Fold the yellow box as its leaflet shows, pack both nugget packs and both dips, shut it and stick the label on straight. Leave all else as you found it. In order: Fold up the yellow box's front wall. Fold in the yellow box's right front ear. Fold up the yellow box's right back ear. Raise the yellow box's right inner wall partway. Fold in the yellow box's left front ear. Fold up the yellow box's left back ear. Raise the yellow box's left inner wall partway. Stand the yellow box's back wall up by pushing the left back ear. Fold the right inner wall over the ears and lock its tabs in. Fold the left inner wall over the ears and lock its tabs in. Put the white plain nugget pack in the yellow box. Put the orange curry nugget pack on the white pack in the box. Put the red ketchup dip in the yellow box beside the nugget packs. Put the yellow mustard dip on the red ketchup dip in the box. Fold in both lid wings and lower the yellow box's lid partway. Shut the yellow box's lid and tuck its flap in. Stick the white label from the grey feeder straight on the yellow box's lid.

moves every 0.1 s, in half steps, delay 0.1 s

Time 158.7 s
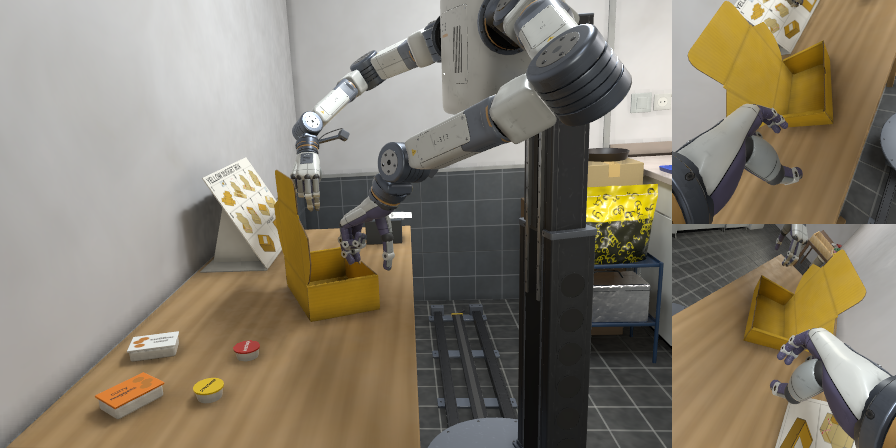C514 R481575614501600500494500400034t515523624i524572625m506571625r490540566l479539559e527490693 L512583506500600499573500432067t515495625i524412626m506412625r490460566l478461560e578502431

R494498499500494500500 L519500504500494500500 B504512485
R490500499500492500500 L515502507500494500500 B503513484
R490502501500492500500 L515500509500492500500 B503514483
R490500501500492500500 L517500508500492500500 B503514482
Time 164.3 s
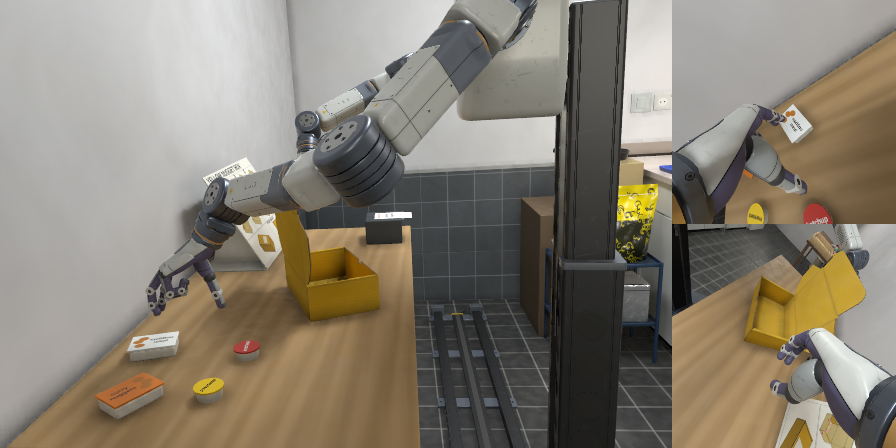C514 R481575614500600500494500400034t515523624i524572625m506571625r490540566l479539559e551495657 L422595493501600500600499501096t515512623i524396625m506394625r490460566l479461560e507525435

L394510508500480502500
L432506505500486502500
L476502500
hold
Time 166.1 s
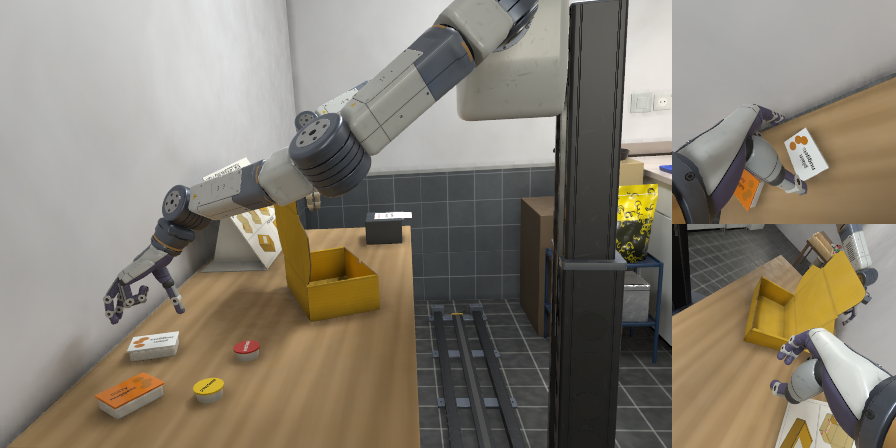C514 R481575614500600500494500400034t515523624i524572625m506571625r490540566l479539559e551495657 L404599494500600500599500513096t515512623i524396625m506394625r490460566l479461560e497525457

R498502502 L498560502
L498540500
L500524500
L500510500
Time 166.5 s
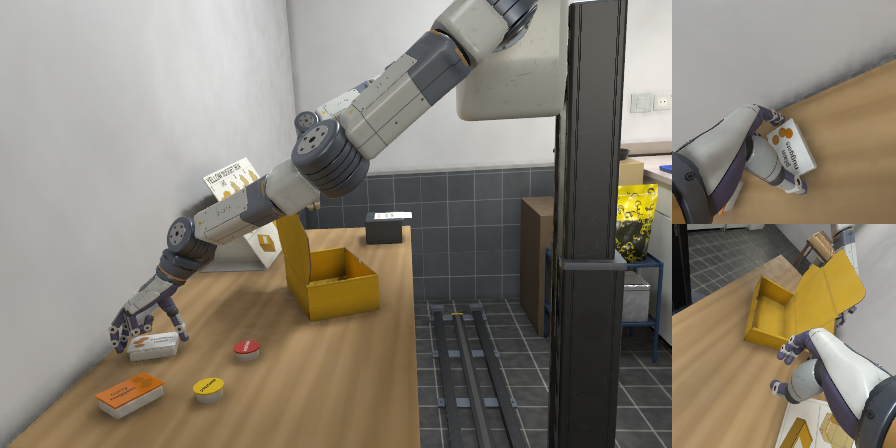C514 R481575614500600500494500400034t515523624i524572625m506571625r490540566l479539559e550495657 L404613495500600500599500516096t515512623i524396625m506394625r490460566l479461560e497528468

L500504500
hold
hold
hold
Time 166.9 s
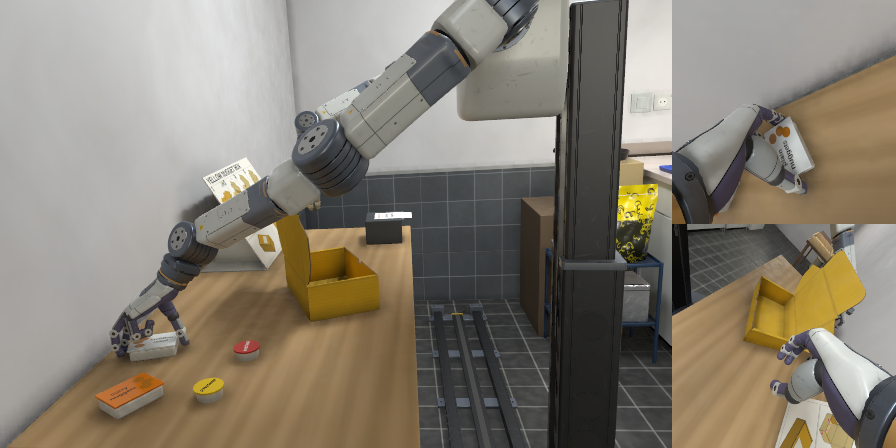C514 R481575614500600500494500400034t515523624i524572625m506571625r490540566l479539559e550495657 L404614495500600500599500516096t515512623i524396625m506394625r490460566l479461560e497528470

hold
hold
R502498500 L502500498
hold
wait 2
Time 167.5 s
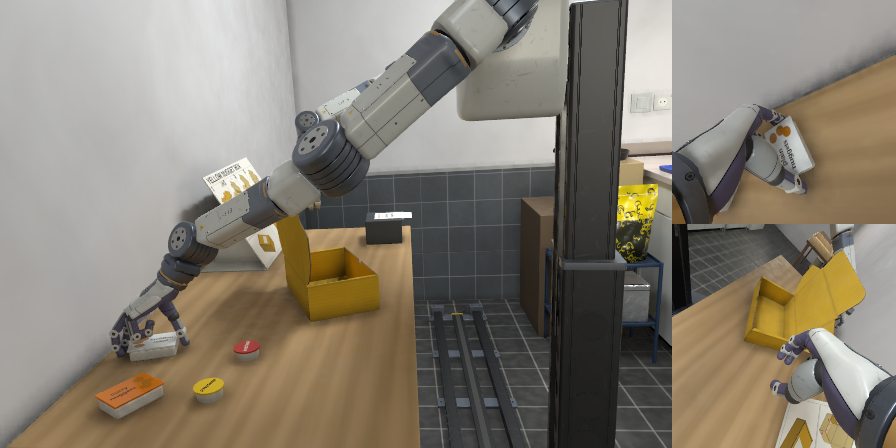C514 R481575614500600500494500400034t515523624i524572625m506571625r490540566l479539559e551495657 L404614494500600500599500516096t515512623i524396625m506394625r490460566l479461560e497528470

Lt500489502i500505501m500505500
Li500505501
Lt500491501i500502500m500505500
Lt500498501i500496499m500505500
Lm500505500
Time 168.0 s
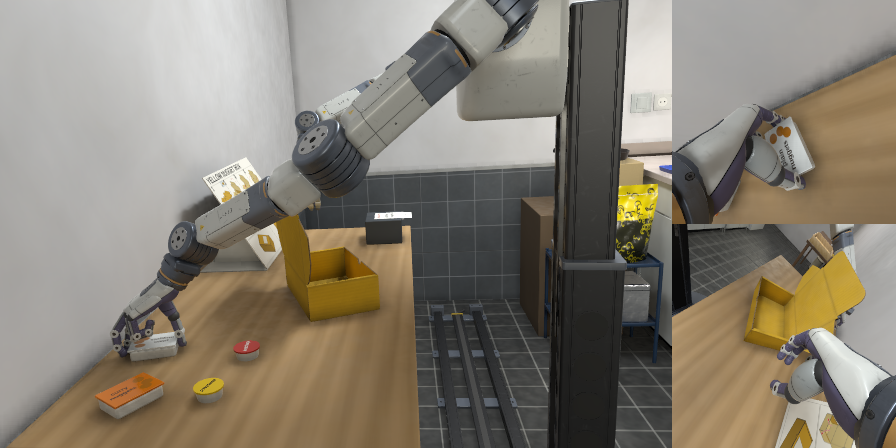C514 R481575614500600500494500400034t515523624i524572625m506571625r490540566l479539559e551495657 L404614494500600500599500516092t515507624i524400626m506399625r490460566l479461560e497528470

Lm500505500
Lt500499500m500505500
Lm500505500
Lt500498500m500501500
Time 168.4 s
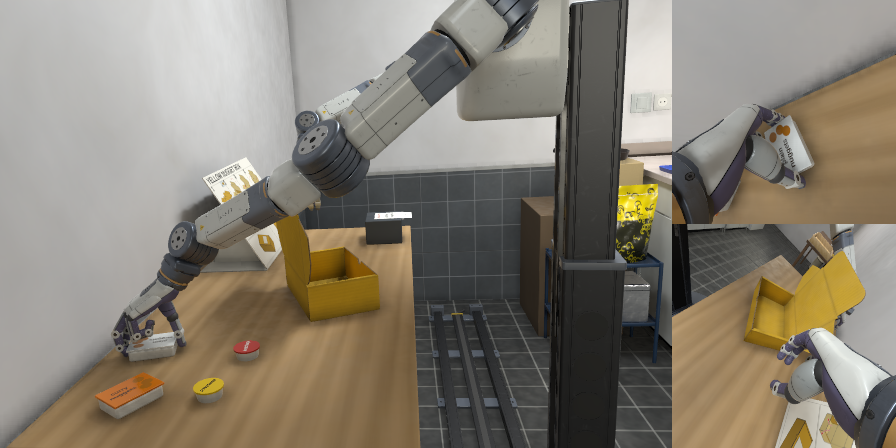C514 R481575614500600500494500400034t515523624i524572625m506571625r490540566l479539559e551495657 L404614494500600500599500516090t515506624i524396625m506405625r490460566l479461560e497528470

Lt500493502i500503501m500502500r500500499l500500499
Lt500487502i500506502m500504500r500500497l501500497
Lt500486502i500506502m500506500
Lm500507500r500500497l501499497
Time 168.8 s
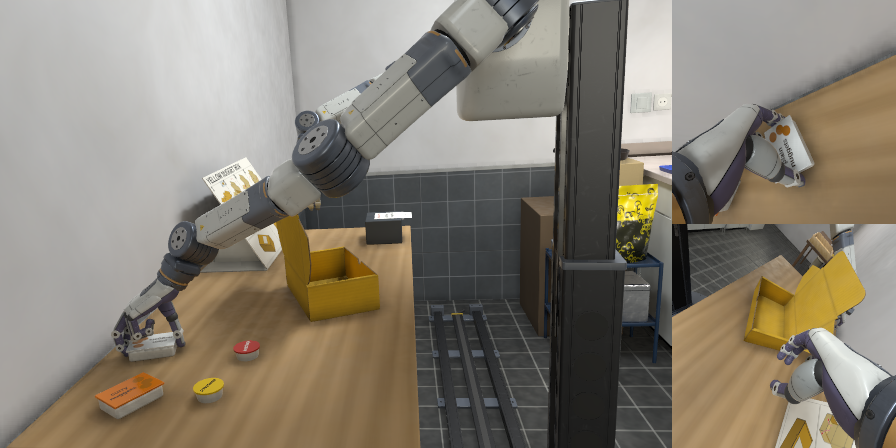C514 R481575614500600500494500400034t515523624i524572625m506571625r490540566l479539559e551495657 L404614494500600500599500516086t515503625i524398626m506405625r490460564l479461558e497528470

Lr500500497
Lr500500497l500500498
Lr500500497l500500498
hold
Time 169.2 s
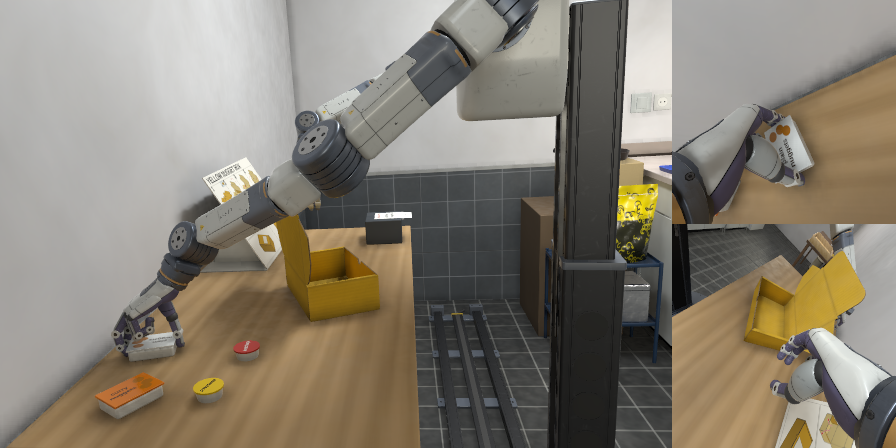C514 R481575614500600500494500400034t515523624i524572625m506571625r490540566l479539559e551495657 L404614494500600500599500516086t515503625i524398626m506406625r490460560l479460555e497528470

Lt499489501r500499497l500499498
L500494500
L500482500
L498460500t500489502r499499499l500499498
L500436500e496486444
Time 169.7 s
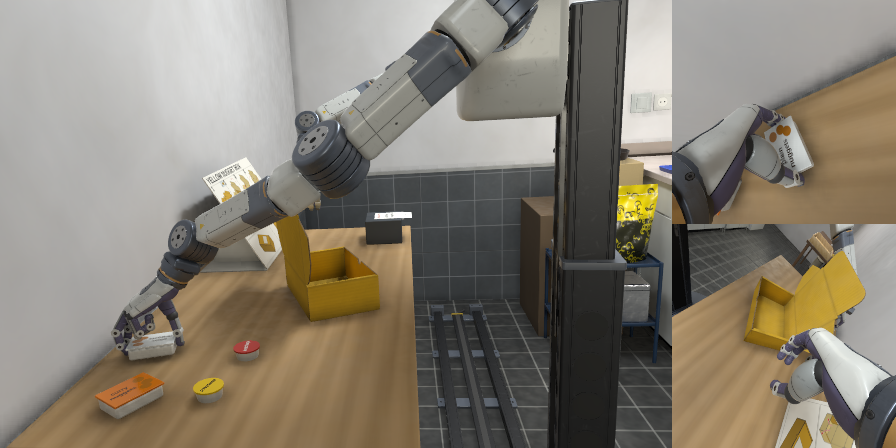C514 R481575614500600500494500400034t515523624i524572625m506571625r490540566l479539559e551495657 L404613494500600500599500516085t515503625i524399626m506406625r491459557l479459552e497528468

L526436497500506500500e510492417
L567458491500516500500t501488502r500498499e532504392
L599480488500522500500e549508383
L611484487500526500500
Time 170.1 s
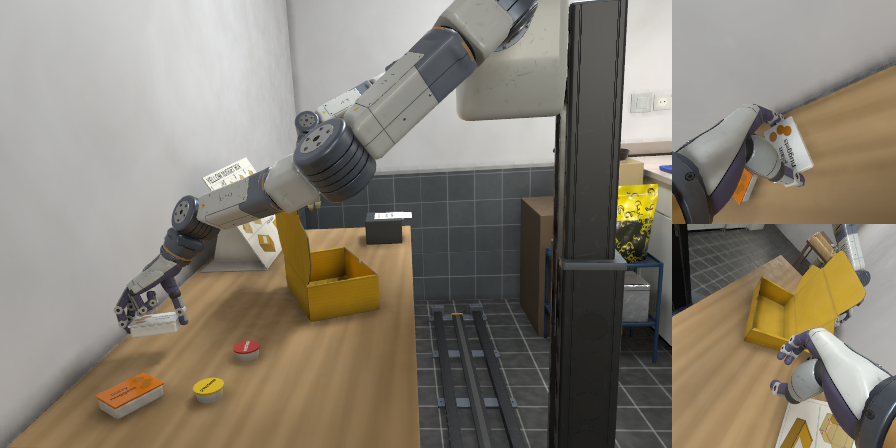C514 R481575614500600500494500400034t515523624i524572625m506571625r490540566l479539559e551495657 L410602494500600500599500511085t515503625i524400626m506405626r490458556l478458551e500527452

L611484489502528498500
R500500500 L611484489502528498500
L611484489500526498500
L611484489500526498500
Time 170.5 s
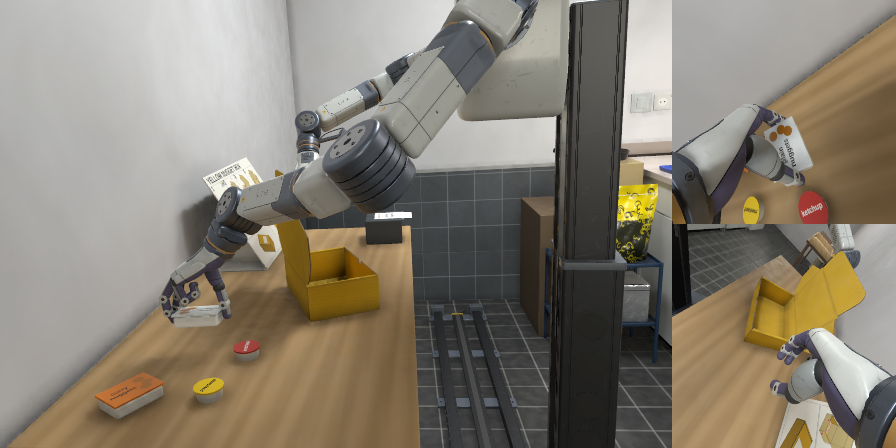C514 R481575614500600500494500400034t515523624i524572625m506571625r490540566l479539559e551495657 L433598492499600500600501493085t515503625i524400626m506405626r490457556l478458551e512526430

L611484489500526498500e543466429
L611484489502528498500
L609484489502528500500
L611484489500528500500
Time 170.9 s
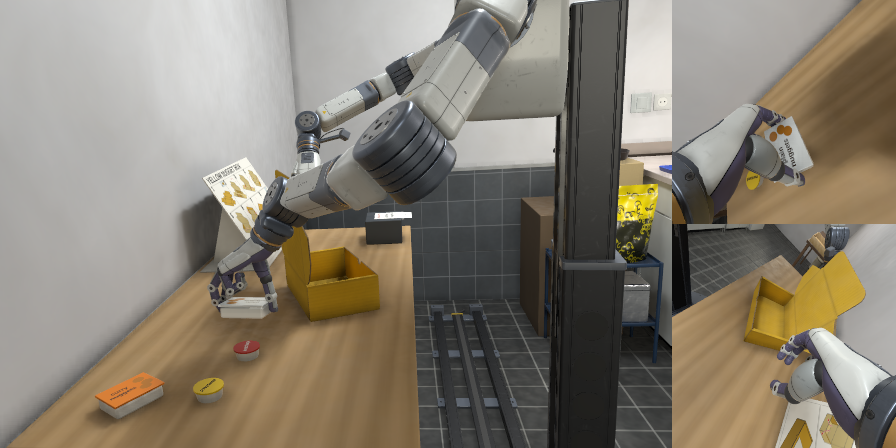C514 R481575614500600500494500400034t515523624i524572625m506571625r490540566l479539559e551495657 L456594489500600500597500474085t515503625i524400626m506405626r490457556l478458551e521520416

L609484489500526498500
L609484489500526498500
L612484493500526498500
L611484501500526500500
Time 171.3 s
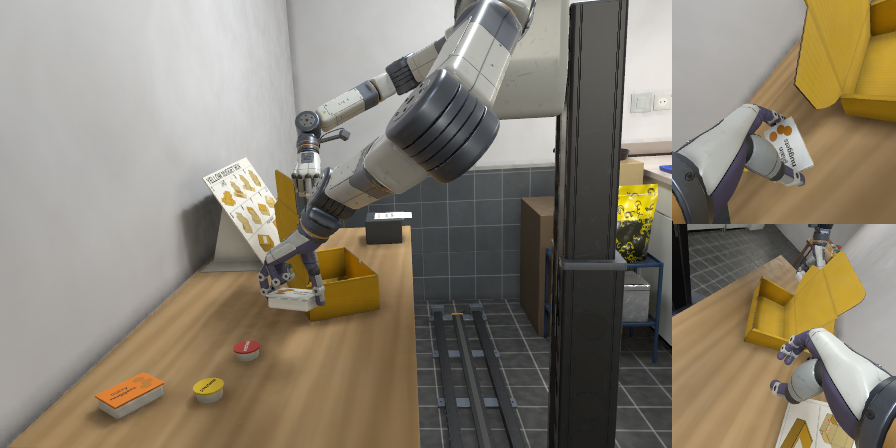C514 R481575614500600500494500400034t515523624i524572625m506571625r490540566l479539559e551495657 L479591487500600500590500456085t515503625i524400626m506405626r490457556l478458551e531512405

L602484520500526500500
L591484547500526498500e504506502
L568488574500526498500i499503501m501508500e486536523
L541492594500526500500
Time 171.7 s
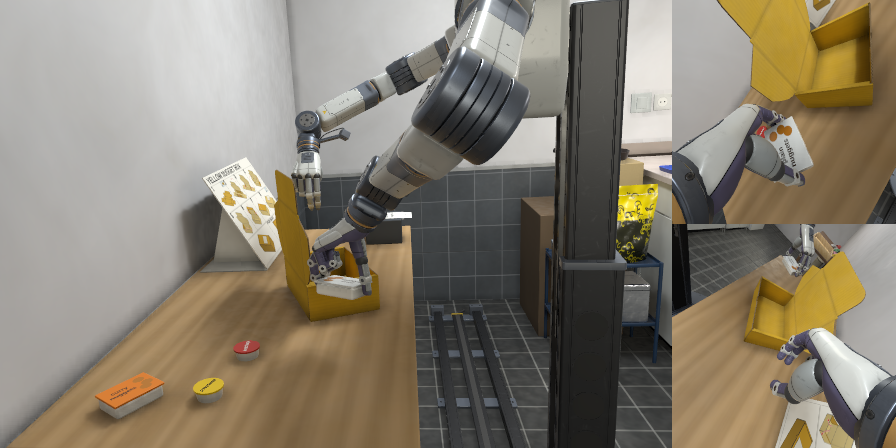C514 R481575614500600500494500400034t515523624i524572625m506571625r490540566l479539559e551495657 L500588492500600500580500440085t515503625i524400626m506405626r490457556l478458551e536508401

L517496607500528500500
L495500611500528498500
L479502609500526498500
L468504608502526500500e436546587
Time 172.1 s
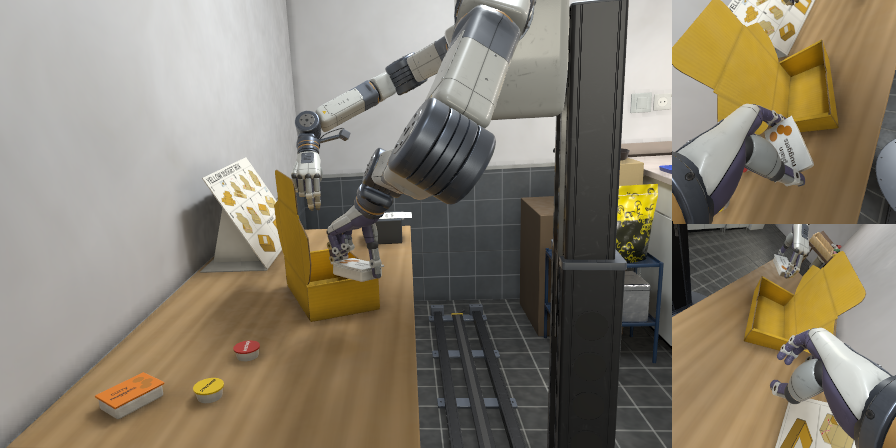C514 R481575614500600500494500400034t515523624i524572625m506571625r490540566l479539559e551495657 L505587512500600500567500426085t515503625i524399626m506405626r490457556l478458551e529522413

L464504606502526500500e434534589
L462504608500526500500e435526593
L464504608500526500500e439518596
L464504606500526500500e443510598
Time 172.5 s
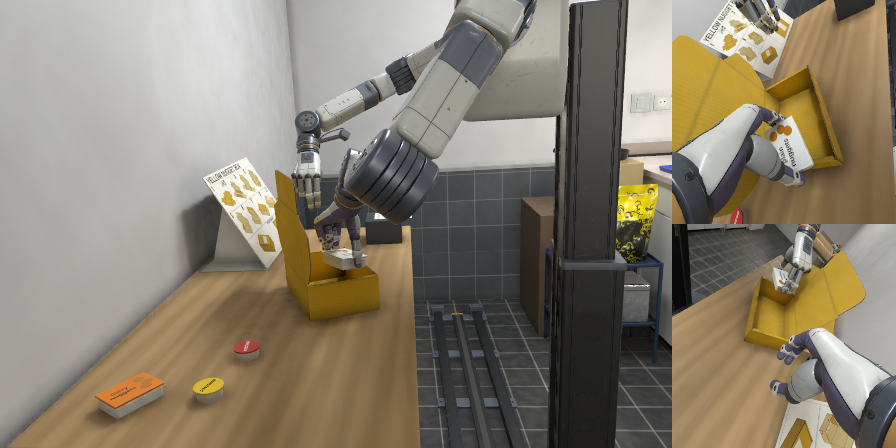C514 R481575614500600500494500400034t515523624i524572625m506571625r490540566l479539559e551495657 L498588534500600500552499415085t515503625i524399626m506405626r490457556l478458551e515531431

L464506606502526500500e447502598
L462504606502526500500e450496601
L472502583502520500500e464492580
L486500542
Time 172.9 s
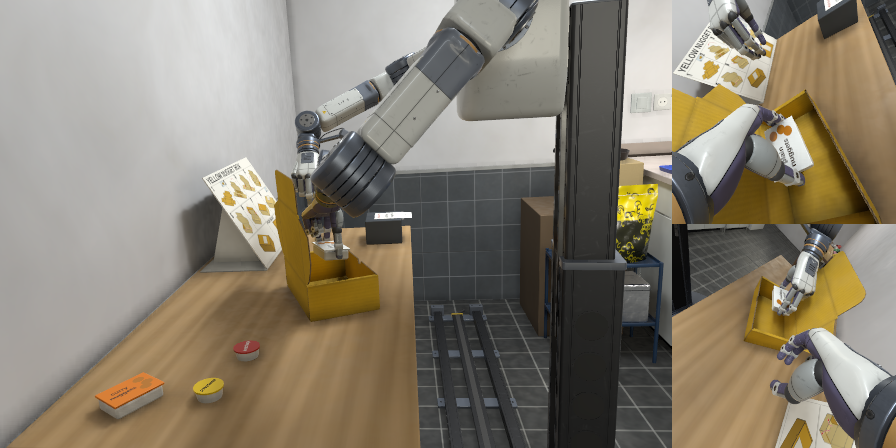C514 R481575614500600500494500400034t515523624i524572625m506571625r490540566l479539559e551495657 L490589557501600500535499406085t515503625i524399626m506405626r490457556l478458551e504531452

L497500508500502502500
L502500496500500502500
hold
L500500498
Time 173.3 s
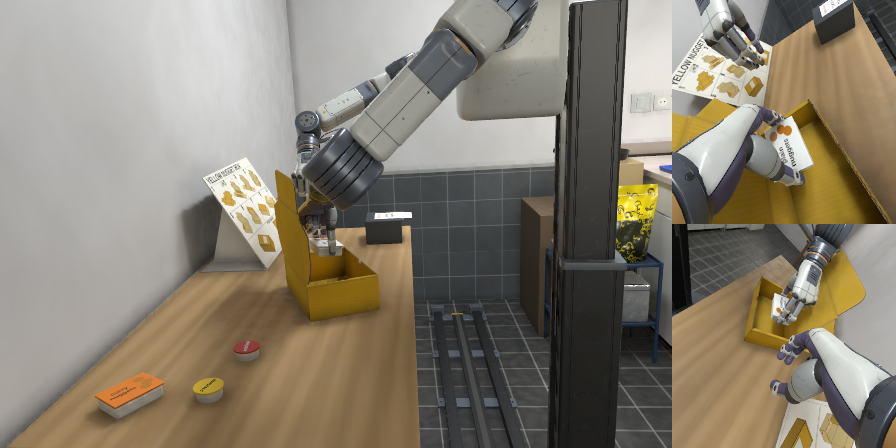C514 R481575614500600500494500400034t515523624i524572625m506571625r490540566l479539559e551495657 L488589562500600500531500405085t515503625i524399626m506405626r490457556l478458551e501531457

hold
hold
R500500502
L500500500
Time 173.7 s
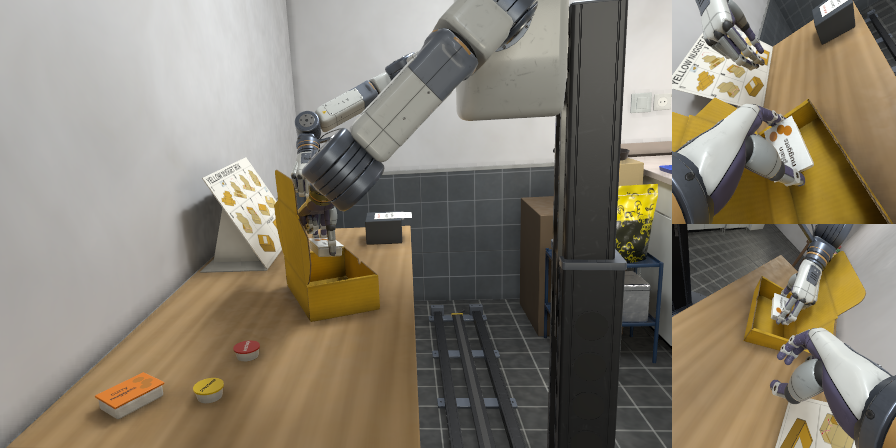C514 R481575614500600500494500400034t515523624i524572625m506571625r490540566l479539559e551495657 L488589562500600500531500405085t515503625i524399626m506405626r490457556l478458551e502531457

hold
hold
L498532500
L496566500
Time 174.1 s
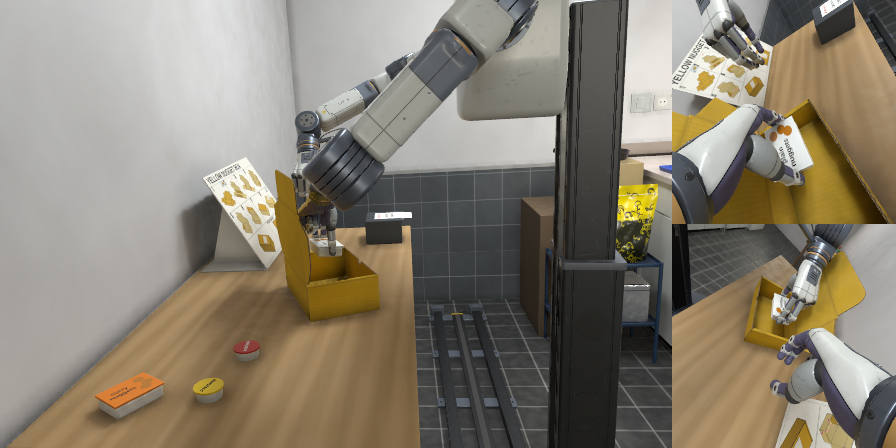C514 R481575614500600500494500400034t515523624i524572625m506571625r490540566l479539559e551495657 L488589562500600500531500405085t515503625i524399626m506405626r490457556l478458551e502531457

L498584498
L498580498
L498568498500502500500
L498552500
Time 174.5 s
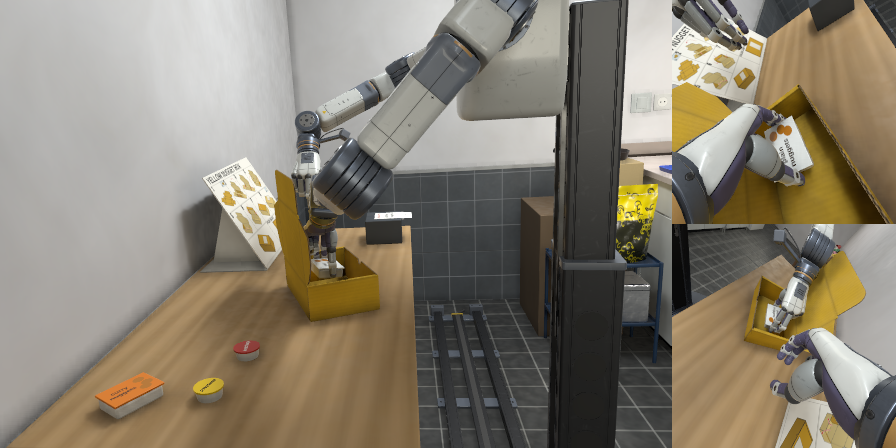C514 R481575614500600500494500400034t515523624i524572625m506571625r490540566l479539559e551495657 L488605562500600500531500405085t515503625i524399626m506405626r490457556l478458551e505535460

L500534502
L500522500
L500510500
hold
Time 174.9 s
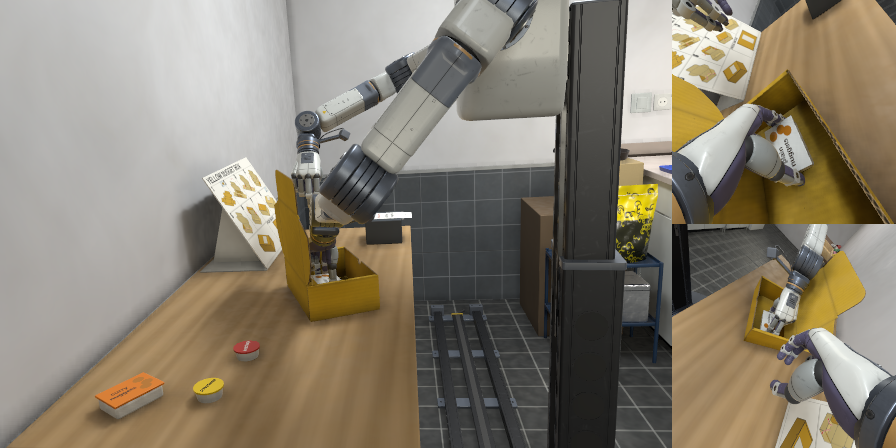C514 R481575614500600500494500400034t515523624i524572625m506571625r490540566l479539559e551495657 L487613562500600500530500405085t515503625i523399626m506405626r490457556l478458551e507538462

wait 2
Lt500495501i500502501m500504500
Lt500499500i500501500m500500501
Lt500502500i500498500m500498500
Lt500503500m500496500
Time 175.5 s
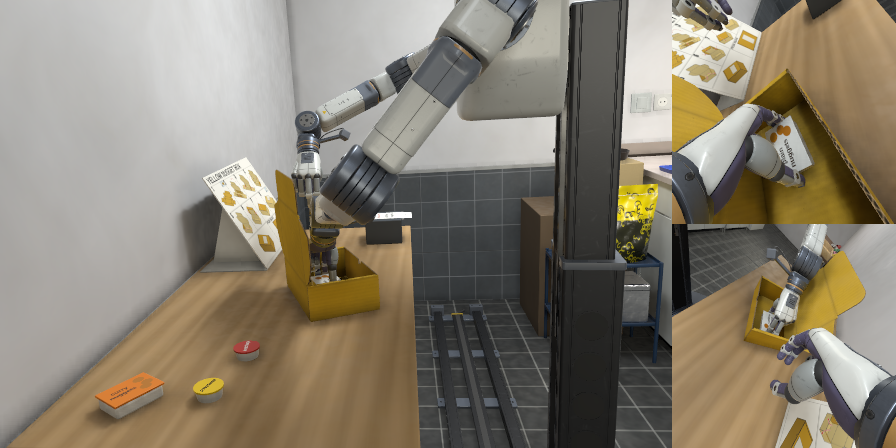C514 R481575614500600500494500400034t515523624i524572625m506571625r490540566l479539559e551495657 L487613562500600500530500405088t515505625i523399626m506405626r490457556l478458551e507538462

R498500500 Lt500505499i500498499m500489499r500501502l500501501
Lt500506498i501497499r500504503l501502505
Lr500501505l500501504
L500500500r500501504l501502504
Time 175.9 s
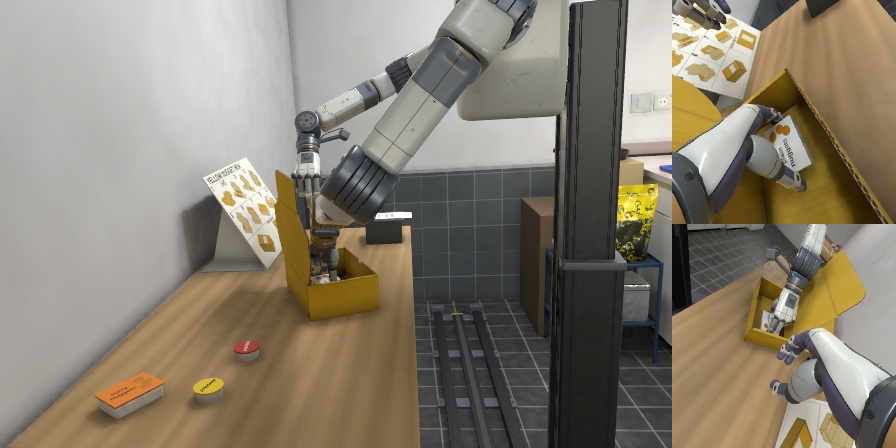C514 R481575614500600500494500400034t515523624i524572625m506571625r490540566l479539559e551495657 L487613562500600500530500405096t515510624i523395625m506394626r490460558l479460554e508538462

Ll500501504
Lr500500502l501501504
Lr500500502l500500503
Lr500500502
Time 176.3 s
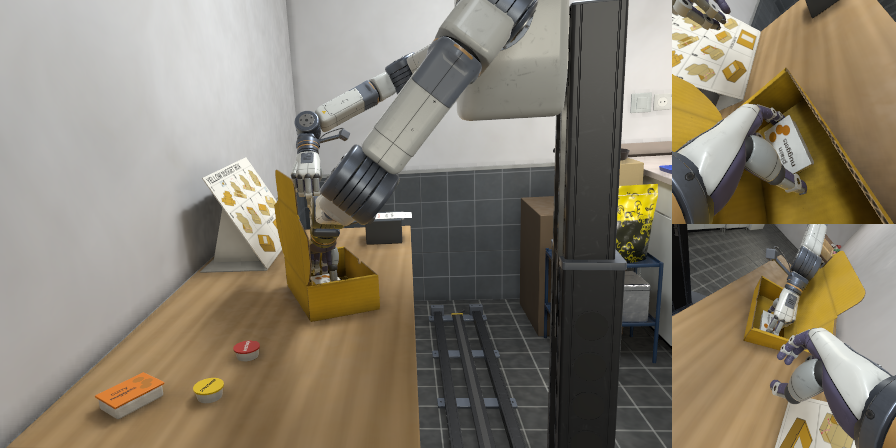C514 R481575614500600500494500400034t515523624i524572625m506571625r490540566l479539559e551495657 L487613562500600500530500405096t515512623i524395624m506393625r490459563l479461559e507538462

Lr500500502
Lr500500502
Lr500500502
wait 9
R502500498
hold
hold
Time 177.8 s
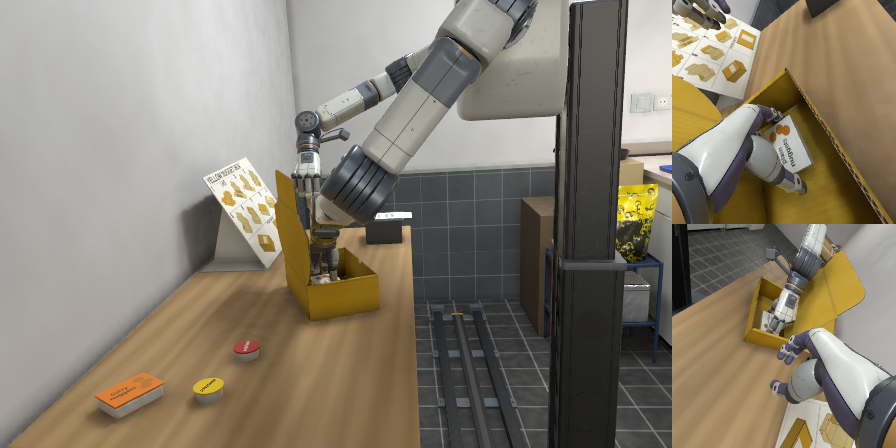C514 R481575614500600500494500400034t515523624i524572625m506571625r490540566l479539559e551495657 L487613562500600500530500405096t515512623i524395624m506393625r490460566l478461560e507538462

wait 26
L500458500
L502418502e476474478
L502396502e472468477
L507402493500498500500e477472474
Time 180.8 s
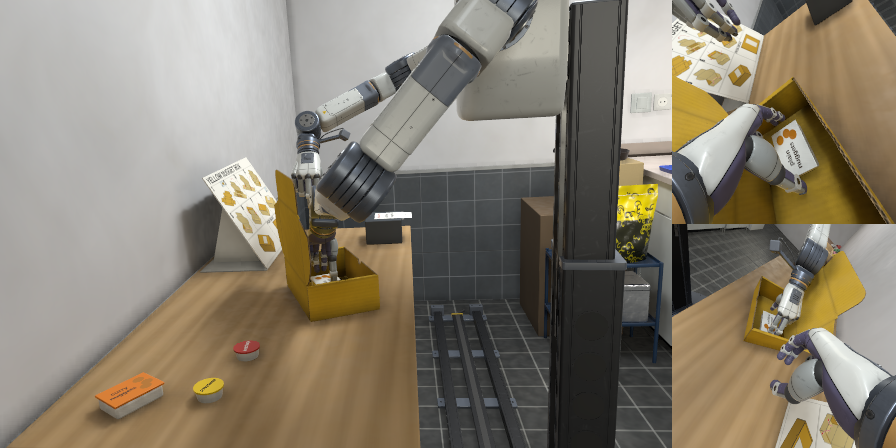C514 R481575614500600500494500400034t515523624i524572625m506571625r490540566l479539559e551495657 L487605562500600500530500405096t515512623i524395624m506393625r490460566l478461560e505535460

L520432458500484500500e507490447
L534468420500468500500e538508418
L542488397500460498500
L542488391500460500500
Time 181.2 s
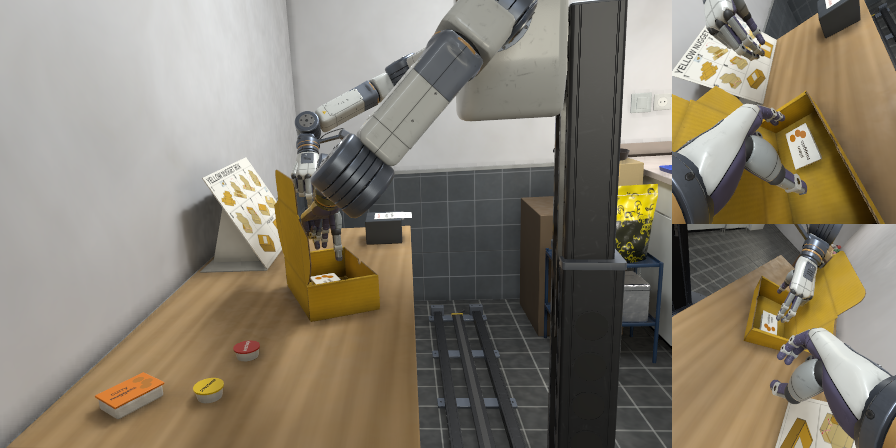C514 R481575614500600500494500400034t515523624i524572625m506571625r490540566l479539559e551495657 L491591554500600500540500408096t515512623i524395624m506393625r490460566l478461560e506533449

L542490393500460500500
L542490395500460500500
L540490398498460498500
L534492396498460498500
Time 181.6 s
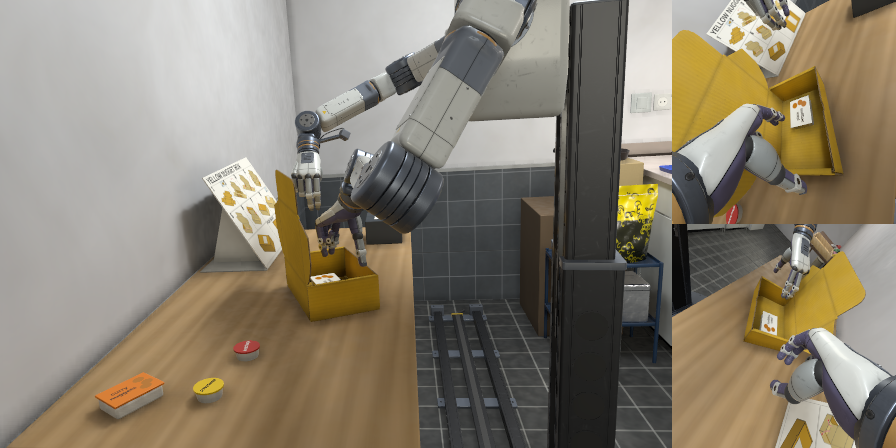C514 R481575614500600500494500400034t515523624i524572625m506571625r490540566l479539559e551495657 L500588532500600501565501424096t515512623i524395624m506393625r490460566l478461560e521534430

L526496393498460500500e557462422
L513498390500460500500e549448425
L491502392500460500500e537442432
L470508396498460500500
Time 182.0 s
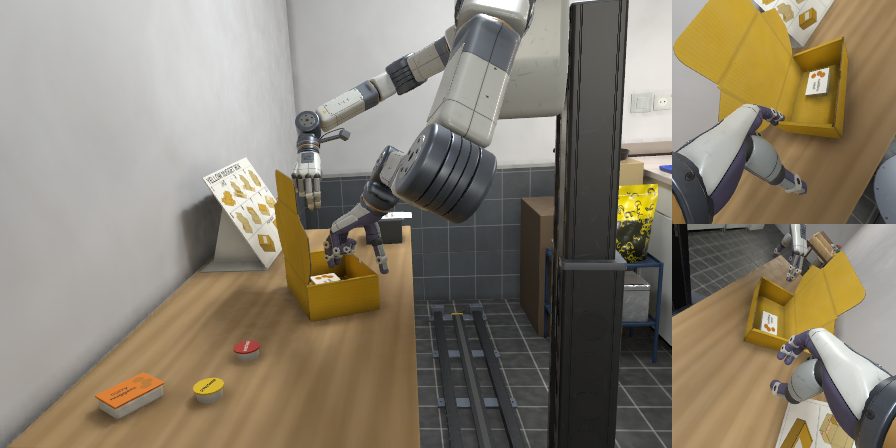C514 R481575614500600500494500400034t515523624i524572625m506571625r490540566l479539559e551495657 L506587510500600501584500446096t515512623i524395624m506393625r490460566l478461560e533526414

L443510409498460500500
L424512423500460500500
L411512436500460500500
L402510445498460500500
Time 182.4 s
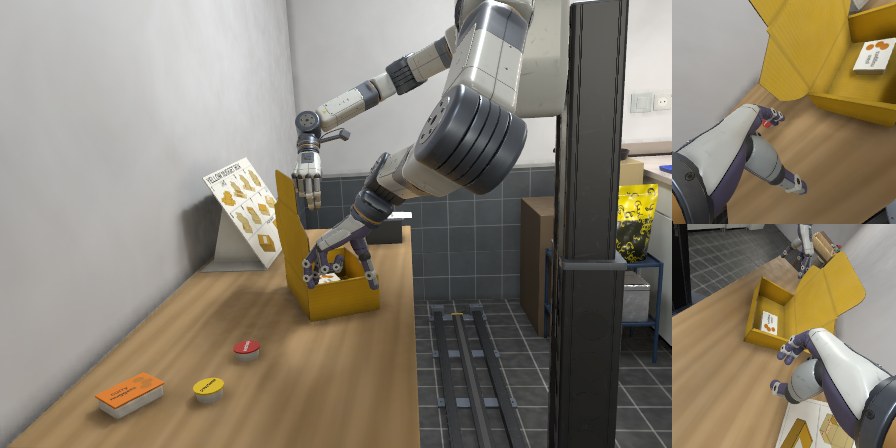C514 R481575614500600500494500400034t515523624i524572625m506571625r490540566l479539559e551495657 L496589491500600501596500472096t515512623i524395624m506393625r490460566l478461560e537517405

L397508452498460500500
L399508456500462500500
L397510454500460500500e472512521
L397510456500460500500e468516525
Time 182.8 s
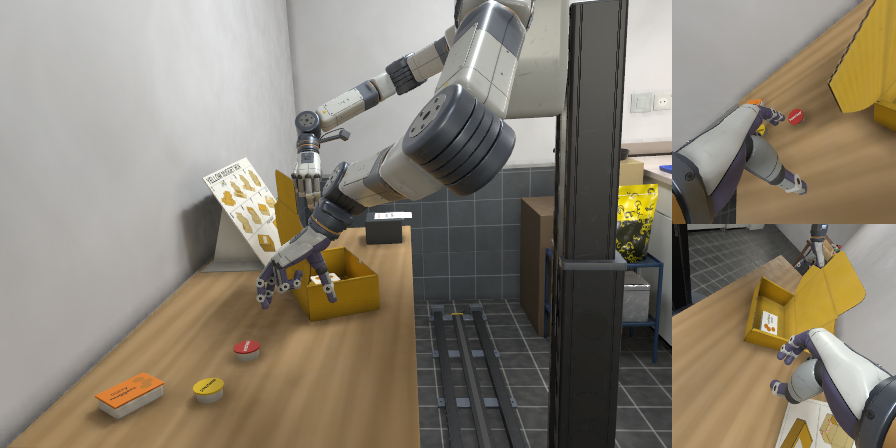C514 R481575614500600500494500400034t515523624i524572625m506571625r490540566l479539559e551495657 L475591480500600500600500500096t515512623i524395624m506393625r490460566l478461560e534518407

L399508456500460500500e469520531
L399508456498460500500e467524535
L397508454498460502500
L397508456498460502500
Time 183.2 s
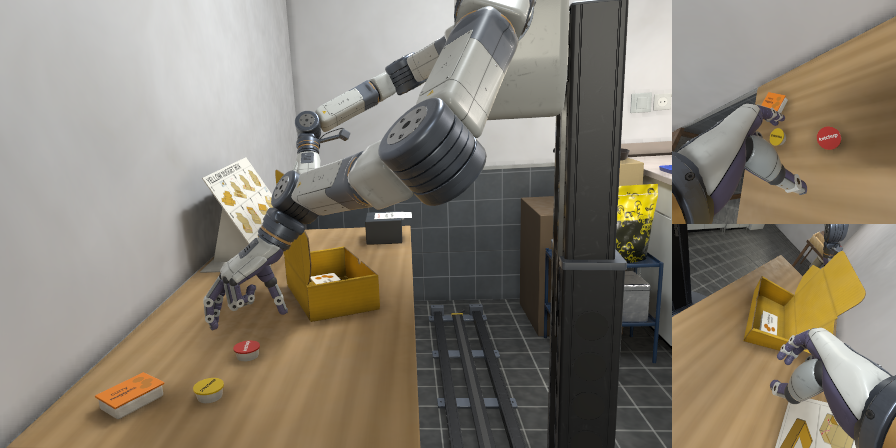C514 R481575614500600500494500400034t515523624i524572625m506571625r490540566l479539559e551495657 L454593470501600500596499529096t515512623i524395624m506393625r490460566l478461560e527521413

L397508456500460500500
L397510456500460500500
L397510454498460502500
L399508454498460502500
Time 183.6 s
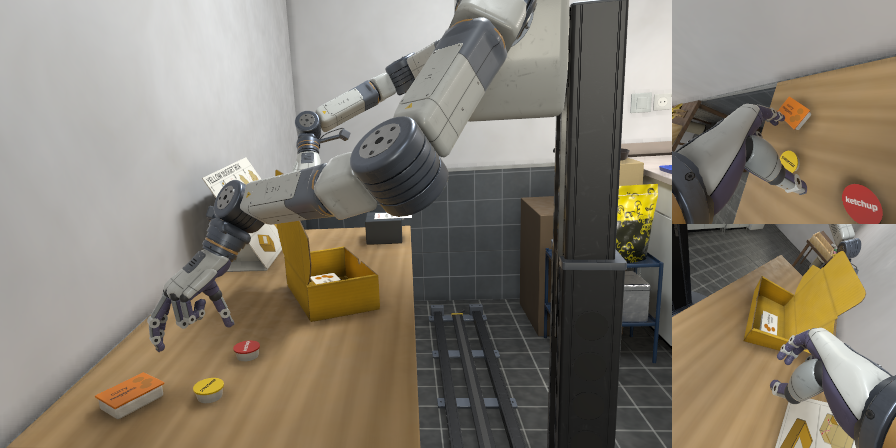C514 R481575614500600500494500400034t515523624i524572625m506571625r490540566l479539559e551495657 L433595461501600501583499555096t515512623i524395624m506393625r490460566l478461560e518526424

L399508456498460502500e430494585
L406508459498464502500
L437504474498476502500
L475502490
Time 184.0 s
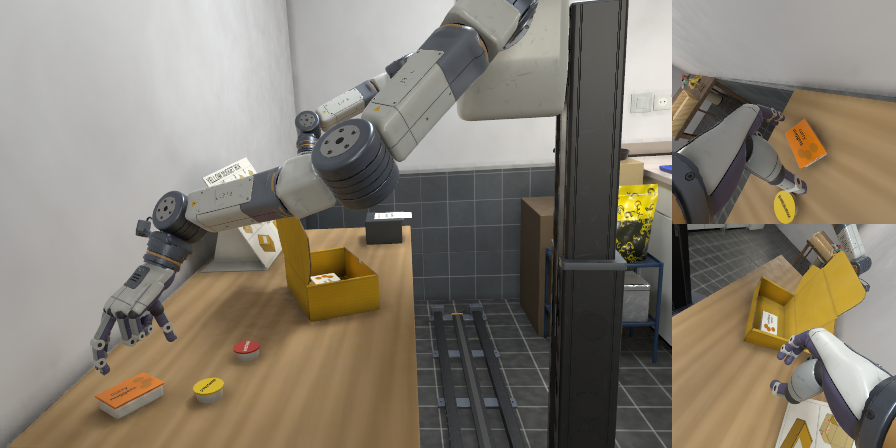C514 R481575614500600500494500400034t515523624i524572625m506571625r490540566l479539559e551495657 L412596451500600501565499576096t515512623i524395624m506393625r490460566l478461560e504526441

hold
hold
L502500498500500500500
R498500500
